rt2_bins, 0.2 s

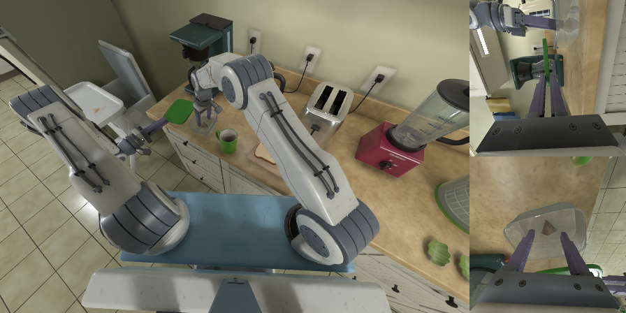R 776 179 43, 13 16 -98, -78 63 0, 54. L 730 350 83, 80 -61 0, 0 0 -100, 8. Camera 228 3 621, 51 2 -86, 4 -100 0

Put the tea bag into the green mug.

0 128 128 126 128 128 128 81 128 128 128 128 128 128 255
